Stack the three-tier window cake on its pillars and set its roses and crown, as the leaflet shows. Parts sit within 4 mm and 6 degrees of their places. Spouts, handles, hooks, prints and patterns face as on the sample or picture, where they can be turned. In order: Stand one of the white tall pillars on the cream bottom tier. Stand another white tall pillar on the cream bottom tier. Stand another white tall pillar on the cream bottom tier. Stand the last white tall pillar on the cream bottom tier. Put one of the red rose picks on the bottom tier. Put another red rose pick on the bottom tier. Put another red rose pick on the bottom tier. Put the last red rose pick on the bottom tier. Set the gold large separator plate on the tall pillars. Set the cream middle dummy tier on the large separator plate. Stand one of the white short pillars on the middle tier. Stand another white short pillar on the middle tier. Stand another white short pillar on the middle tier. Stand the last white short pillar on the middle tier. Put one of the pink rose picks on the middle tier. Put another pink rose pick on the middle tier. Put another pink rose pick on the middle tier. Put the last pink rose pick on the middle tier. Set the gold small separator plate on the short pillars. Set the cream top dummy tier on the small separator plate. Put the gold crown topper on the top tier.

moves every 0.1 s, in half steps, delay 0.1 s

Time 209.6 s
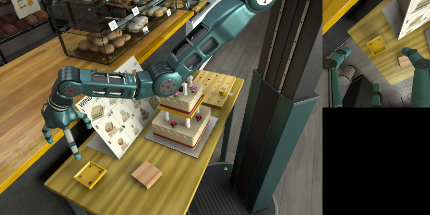C541 R416645378500600500600500497135t500424653i565538653m435538653e495602396

R500546500e500544500
R500544500e500542500
R500542500e500542500
R500540500e500542500
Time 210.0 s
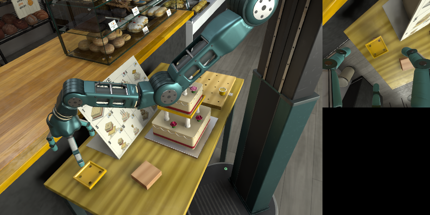C541 R416656378500600500600500497135t500424653i565538653m435538653e495611396

R500540500e500542500
R500540500e500542500
R500538500e498542500
R500530500e498540500
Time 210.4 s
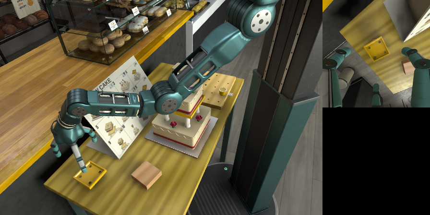C541 R416664378500600500600500497135t500424653i565538653m435538653e495620396

R500518500e498526500
hold
hold
hold
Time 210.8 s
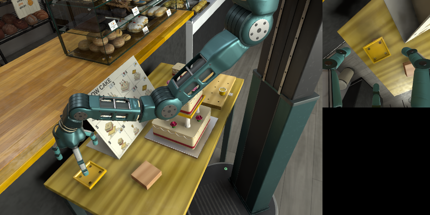C541 R415665378499600500600501497135t500424653i565538653m435538653e495623396

hold
R502514500
R502530500
R504554502
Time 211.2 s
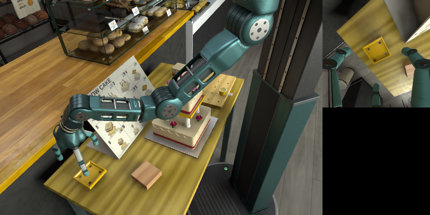C541 R416668378500600500600500497135t500424653i565538653m435538653e495624396

R506570504
R508574504500502500500
R506564502
R502544502500500500500
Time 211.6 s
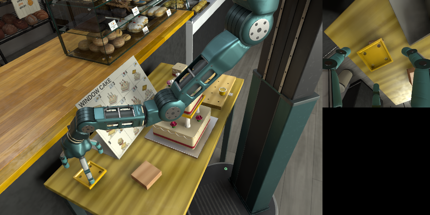C541 R417682379500600500600500497135t500424653i565538653m435538653e498627397

R502526502
R502512500
R502504500
R500500500
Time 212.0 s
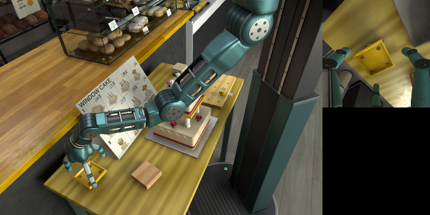C541 R417686379500600500600500497135t500424653i565538653m435538653e498627397

hold
hold
R500490502
R500486502
R500504502
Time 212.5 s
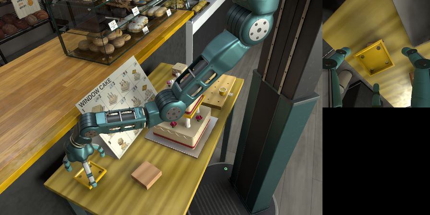C541 R417684379500600500600500497135t500424653i565538653m435538653e498628398

R500528502
R500538502
R498532500
R500522500
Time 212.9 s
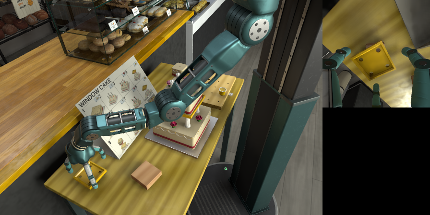C541 R417691379500600500600500497135t500424653i565538653m435538653e498627398

R500514500
hold
hold
hold
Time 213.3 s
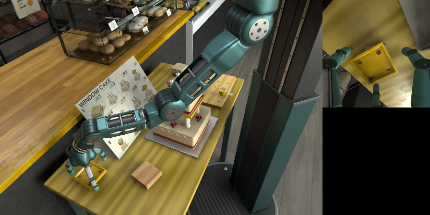C541 R417692379500600500600500497135t500424653i565538653m435538653e498627398

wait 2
Rt500506500i496498500m504498500
Rt500511500i491495500m509495500
Rt500511500i490494500m510494500
Rt500508500i491495500m510494500
Rt500505500i490494500m510494500
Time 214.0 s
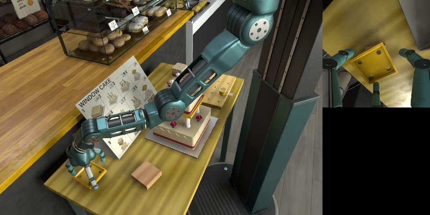C541 R417692379500600500600500497114t500435653i557533653m443533653e498627398

Rt500504500i490494500m510494500
Rt500505500i490494500m510494500
Rt500494500i490494500m498501500
Rt500501500i497499500m504498500
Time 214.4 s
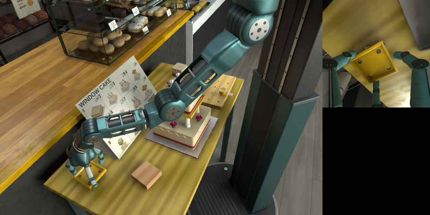C541 R417692379500600500600500497098t500436653i544525653m450529653e498627398

Rt500509500i492495499m512493499
Rt500517500i486492497m521488497
Rt500517500i484491497m521488497
hold
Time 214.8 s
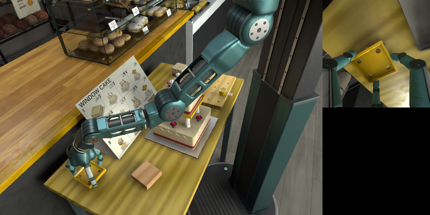C541 R417692379500600500600500497093t500437653i540523652m452528652e498627398

hold
R500492500
R500480500500502500500
R500456500500510500500
R500430498500520500500
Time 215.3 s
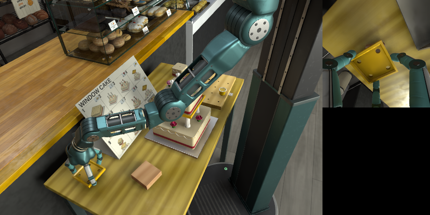C541 R417688379500600500600500494093t500437653i540523652m452528652e498627398

R500408498500526500500
R500398498500528500500
R500394500500530500500
R498392500500530498500
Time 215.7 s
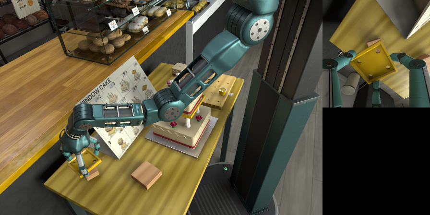C541 R417665379499600500596501471093t500437653i540523652m452528652e496624395

R498392498500530498500
R500392496500530500500
R500394494500530500500
R500394494500530498500
